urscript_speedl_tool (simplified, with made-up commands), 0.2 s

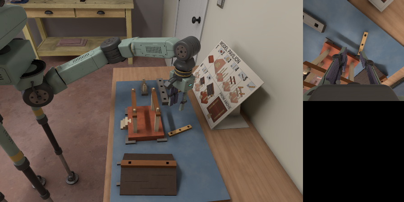R 126 518 596, -1 100 0, 63 1 -78, 36. Base. Camera 670, 2 65 76, 100 -3 0

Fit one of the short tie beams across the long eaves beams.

speedl(in_tool([-0.006, 0.131, 0.158, -0.02, 0.00, 0.68]), a=5)
rq_move(178)
set_base([0.000, 0.000, 0.00])
